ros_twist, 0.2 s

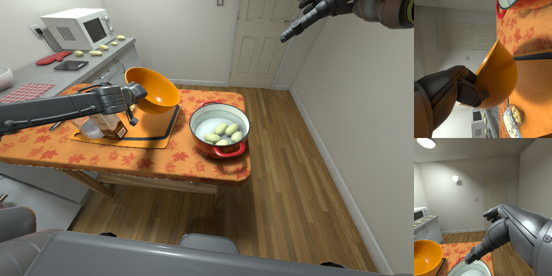R 445 -106 503, 50 65 -57, 86 -36 35, 81, tips 13 -10 103, 18 89 104, 3 90 105, -11 90 102, -24 88 86. L 577 343 212, 47 56 -68, -84 52 -15, 0, tips 13 -37 102, 17 -46 105, 4 -46 103, -11 -49 102, -23 -54 91. Camera 130 9 551, 63 7 -77, 11 -99 0

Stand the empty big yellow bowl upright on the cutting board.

right_twist: {linear: {x: 0.000, y: 0.002, z: 0.000}, angular: {x: 0.00, y: 0.00, z: 0.00}}
right_gripper: {position: 0.081}
right_thumb: {thumb_x: 0.000, thumb_y: 0.000, thumb_z: 0.000}
right_index: {index_x: 0.000, index_y: 0.000, index_z: 0.000}
right_middle: {middle_x: 0.000, middle_y: 0.000, middle_z: 0.000}
right_ring: {ring_x: 0.000, ring_y: 0.000, ring_z: 0.000}
right_little: {little_x: 0.000, little_y: 0.000, little_z: 0.000}
left_twist: {linear: {x: 0.030, y: 0.052, z: -0.130}, angular: {x: -0.98, y: -0.12, z: 0.38}}
left_gripper: {position: 0.000}
left_thumb: {thumb_x: 0.000, thumb_y: 0.000, thumb_z: 0.000}
left_index: {index_x: 0.000, index_y: 0.000, index_z: 0.000}
left_middle: {middle_x: 0.000, middle_y: 0.000, middle_z: 0.000}
left_ring: {ring_x: 0.000, ring_y: 0.000, ring_z: 0.000}
left_little: {little_x: 0.000, little_y: 0.000, little_z: 0.000}
